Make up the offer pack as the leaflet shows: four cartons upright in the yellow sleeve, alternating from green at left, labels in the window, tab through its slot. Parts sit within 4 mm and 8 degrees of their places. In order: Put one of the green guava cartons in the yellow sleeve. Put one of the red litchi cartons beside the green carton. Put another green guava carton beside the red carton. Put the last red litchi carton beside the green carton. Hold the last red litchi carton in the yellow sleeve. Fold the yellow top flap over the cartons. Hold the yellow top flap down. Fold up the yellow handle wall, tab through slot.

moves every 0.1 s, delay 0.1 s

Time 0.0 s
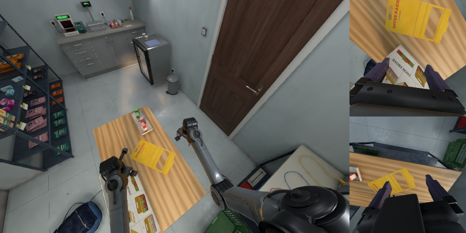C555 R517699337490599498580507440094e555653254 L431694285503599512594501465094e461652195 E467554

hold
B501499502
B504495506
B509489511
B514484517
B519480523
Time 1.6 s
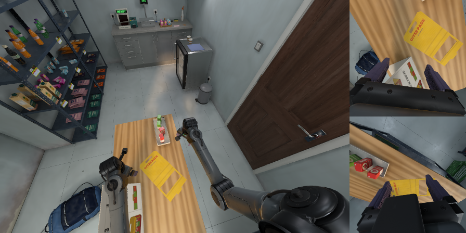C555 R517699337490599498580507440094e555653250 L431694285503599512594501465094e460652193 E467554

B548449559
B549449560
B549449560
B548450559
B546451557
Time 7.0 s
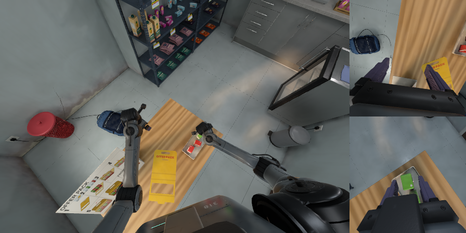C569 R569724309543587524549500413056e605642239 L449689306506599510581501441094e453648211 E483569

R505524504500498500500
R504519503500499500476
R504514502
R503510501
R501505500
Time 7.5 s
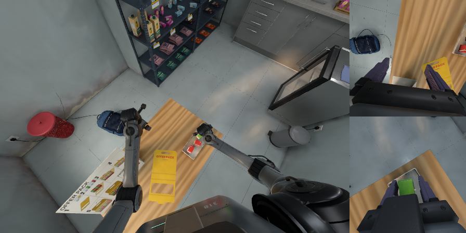C569 R572735311542587525552500415056e600644238 L449689306506599510581501441094e453648211 E483569

hold
R500501500
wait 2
R500491500500500500490
R500478500
R501464501500498500500
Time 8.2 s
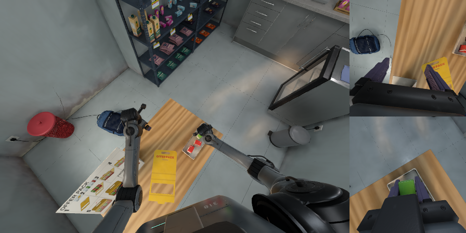C569 R572735311542587525552500415039e600644238 L449689306506599510581501441094e453648211 E483569

R500453501500495500500
R497449499500490500500
R492451496500485500500
R479461487500479500500
R467473478500475499500
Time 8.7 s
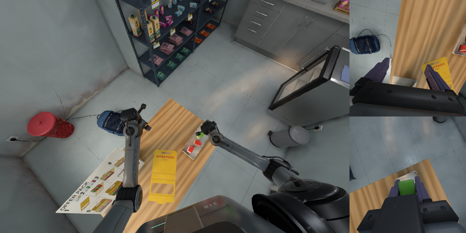C569 R569708310536587534568501426039e618634238 L449689306506599510581501441094e453648211 E483569

R459486472500474500500
R457496471500474500500
R456502469500474500500
R457502469499474500500
R456502468499474501500
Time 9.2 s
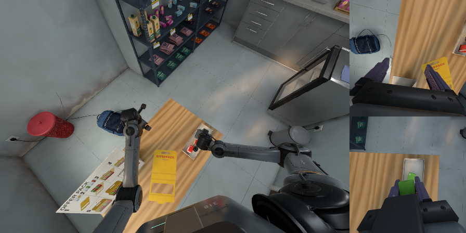C569 R549703295518587546593500464039e622625255 L449689306506599510581501441094e453648211 E483569

R455503466499474501500
R456503467500474500500
R455503466500473500500e461495537
R457502467500473500500e461497529
R457502466499473500500e462502519
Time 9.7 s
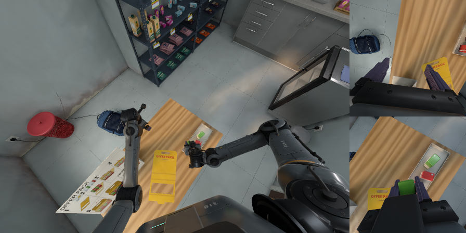C569 R524704277493587549599500514039e605620278 L449689306506599510581502441094e453648211 E483569

R456502465499473500500
R456502466500474500500
R457502465500474500500
R457502464500473500500
R457502464500473500500
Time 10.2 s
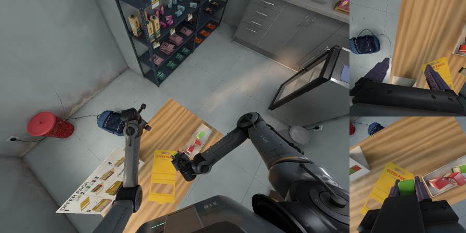C569 R500706257470587539579500561039e584623285 L449689306506599510581501441094e453648211 E483569

R457501465499474500500e474512491
R458501464499474500500e474512490
R459502464500474500500e472512489
R459504464500475500500e469511487
R460508465499476500500e465508487
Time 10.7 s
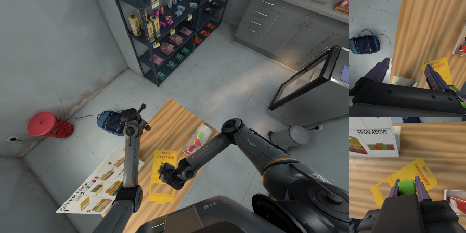C569 R476707237455587519539500592039e568630280 L449689306506599510581501441094e453648211 E483569

R465519470499480500500
R473531476500486500500
R485539485500492500500
R494541495500497500500
R500533501e491504490
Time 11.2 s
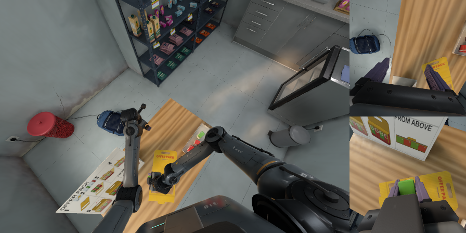C569 R459720222451587503507500600039e550634271 L449689306506599510581501441094e453648211 E483569

R501520501
R501509501500500500500
R501503500
hold
hold
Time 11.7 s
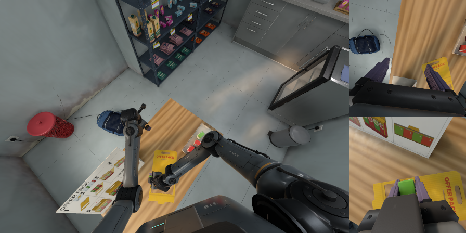C569 R459731222451587503506500600039e547636267 L449689306506599510581501441094e453648211 E483569

hold
R500504501
R499509502500501500500
R498511502
R499510501
R500508501
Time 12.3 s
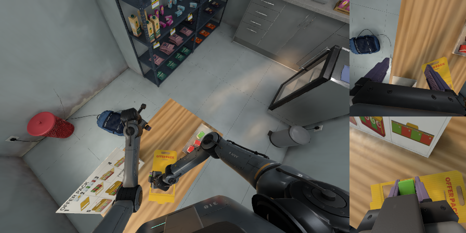C569 R458734222451587503507500600039e547637265 L449689306506599510581501441094e453648211 E483569

R500506500500500500518
hold
hold
hold
hold
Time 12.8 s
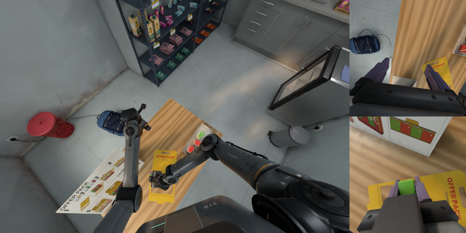C569 R458737222451587503507500600050e546637264 L449689306506599510581501441094e453648211 E483569

hold
hold
hold
R503491500
R506479500e507494514
R510466500e512490520
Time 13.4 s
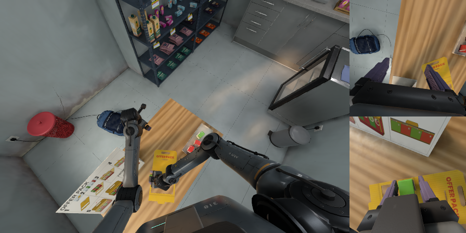C569 R459734222451587503507500600057e547637265 L449689306506599510581501441094e453648211 E483569

R515456501501499500500e518489523
R522456508506497499500e518485526
R529463517512494499500e515480529
R536476525516489498500e510474531
R541488531518486496500e504469532
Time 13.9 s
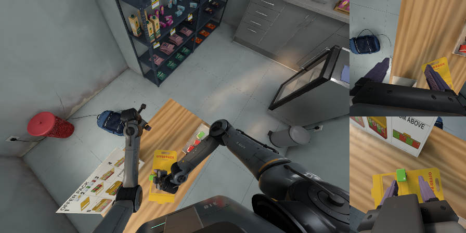C569 R471712228451587511500487599057e555629279 L449689306506599510581501441094e453648211 E483569

R542497535517485494500e502466531
R542501536513484493500e510469526
R542502535509482492500e530475521
R542503533505481492500e546480516
R542503531501481492500e556481511
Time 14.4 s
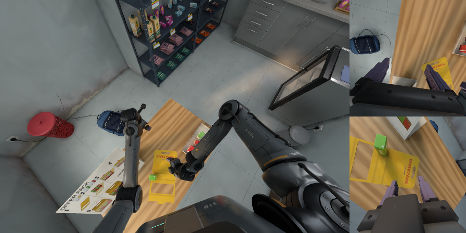C569 R494711247457588518466466588057e563613294 L449689306506599510581501441094e453648211 E483569

R542503531497480492500e559480506
R542503530493478493500e557477502
R542503529488477494500e550479497
R542503528484477494500e541482495
R541504525482478495500e524487497
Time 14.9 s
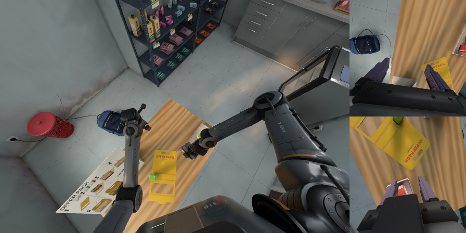C569 R518712264467594490429482568057e593601297 L449689306506599510581501441094e453648211 E483569

R536510522483483497500e509496498
R529517519486488499500e499506498
R518519509491493500500e494510498
R506516501496497500500
R500509499
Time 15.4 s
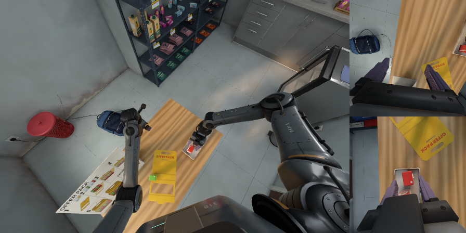C569 R533720273476588460414499551057e599600295 L449689306506599510581501441094e453648211 E483569

R500503500
hold
hold
hold
hold
R497509498500498500500
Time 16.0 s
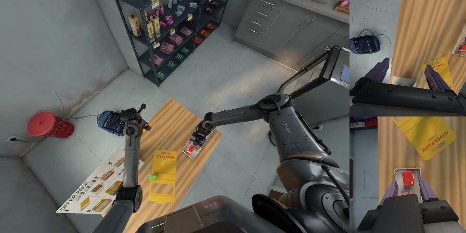C569 R533721273476588459414500550057e598601295 L449689306506599510581501441094e453648211 E483569

R494519495500497500500
R494526493
R496528493500500500475
R497523495
R498516497
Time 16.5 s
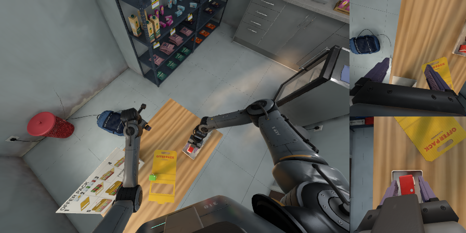C569 R531733269477588458412500548057e591609293 L449689306506599510581501441094e453648211 E483569

R499508499
hold
R500500500
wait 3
R500500500500500500490
hold
hold
R500490500
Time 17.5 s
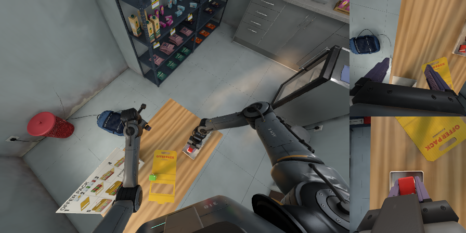C569 R531736269477588459412500548039e589612292 L449689306506599510581501441094e453648211 E483569

R499478499
R491467493500505500500
R481462485500511500500e516485503
R471472474500517500500e511496498
R463485469500523500500
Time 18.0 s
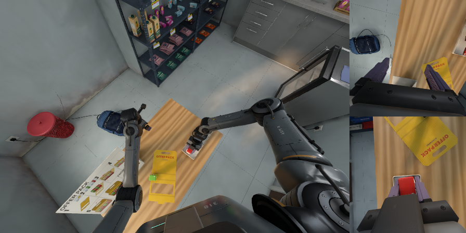C569 R527723265474588461417500555039e595606294 L449689306506599510581501441094e453648211 E483569

R460495464499526500500
R460499465500527501500
R459501466500527501500e490530482
R460501465500526500500e484531481
R460501466500526500500e481534476
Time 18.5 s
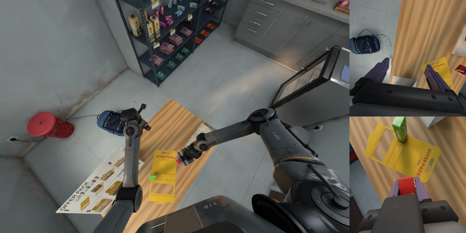C569 R505720247459588478452500588039e594618286 L449689306506599510581501441094e453648211 E483569

R461502466500527500500e478535471
R461504466500525501500e474534468
R461507467500522501500e469532466
R465515472501515500500e466526469
R471521478501507500500e467519475
